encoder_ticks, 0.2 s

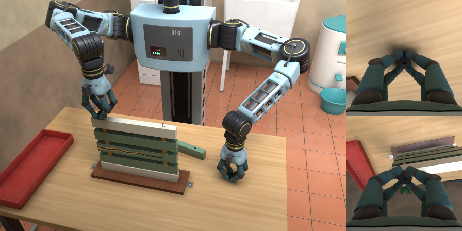R joints 119 23 -110 78 -62 88 149, 522 -103 264, 0 0 -100, 16 99 0, 6, tips 19 -11 131, 19 11 131, -19 11 130, -19 -11 131. L joints 99 61 -122 101 -91 65 114, 459 313 17, 0 0 -100, 27 96 0, 4, tips 19 11 131, 19 -10 131, -19 -10 131, -19 11 131. Torso joints 631. Base. Camera 1229 345 839, -77 -23 -60, -26 96 -4
3408,2314,794,2939,1340,3055,3740,6,19,-11,131,19,11,131,-19,11,130,-19,-11,131,3170,2742,659,3201,1012,2789,3342,4,19,11,131,19,-10,131,-19,-10,131,-19,11,131,631,0,0,2048

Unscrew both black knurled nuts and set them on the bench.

3380,2323,838,2941,1307,3079,3344,0,19,-3,128,19,-1,126,-19,-1,125,-19,3,126,3171,2744,659,3203,1010,2789,3343,3,19,10,131,19,-9,131,-19,-11,131,-19,10,131,631,0,0,2048
